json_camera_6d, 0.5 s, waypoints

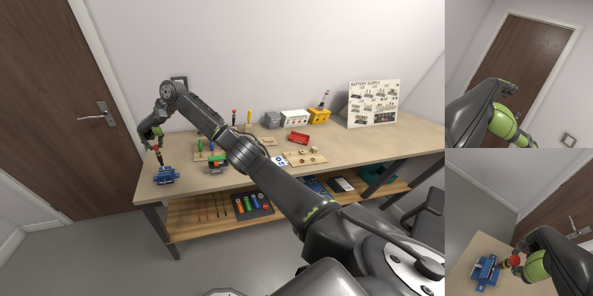R -257 -9 566, -1 77 63, -100 4 -7, 7, tips 10 31 125, 22 60 126, 7 45 69, -10 41 62, -21 41 56. L -409 -57 154, 23 -48 85, 87 49 4, 96, tips 15 12 123, 21 -106 124, 4 -106 125, -13 -107 122, -28 -104 102. Base. Head -25 39. Camera 1388, 0 -78 -63
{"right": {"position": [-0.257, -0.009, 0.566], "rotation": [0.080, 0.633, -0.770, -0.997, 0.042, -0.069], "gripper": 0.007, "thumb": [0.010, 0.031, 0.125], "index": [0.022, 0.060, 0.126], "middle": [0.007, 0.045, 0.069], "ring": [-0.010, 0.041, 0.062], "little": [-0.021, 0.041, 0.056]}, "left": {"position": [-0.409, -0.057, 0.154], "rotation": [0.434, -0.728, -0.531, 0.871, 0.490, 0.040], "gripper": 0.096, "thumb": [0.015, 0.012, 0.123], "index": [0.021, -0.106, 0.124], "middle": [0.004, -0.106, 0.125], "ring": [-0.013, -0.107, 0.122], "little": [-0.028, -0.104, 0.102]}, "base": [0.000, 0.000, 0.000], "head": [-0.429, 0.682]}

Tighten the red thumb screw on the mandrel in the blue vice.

{"right": {"position": [-0.257, -0.009, 0.566], "rotation": [0.079, 0.633, -0.770, -0.997, 0.042, -0.068], "gripper": 0.012, "thumb": [0.018, 0.026, 0.125], "index": [0.015, 0.065, 0.126], "middle": [0.007, 0.045, 0.069], "ring": [-0.010, 0.041, 0.062], "little": [-0.022, 0.041, 0.055]}, "left": {"position": [-0.409, -0.058, 0.154], "rotation": [0.436, -0.727, -0.531, 0.870, 0.491, 0.042], "gripper": 0.096, "thumb": [0.015, 0.012, 0.123], "index": [0.021, -0.106, 0.124], "middle": [0.004, -0.106, 0.125], "ring": [-0.013, -0.107, 0.122], "little": [-0.028, -0.104, 0.102]}, "base": [0.000, 0.000, 0.000], "head": [-0.429, 0.682]}
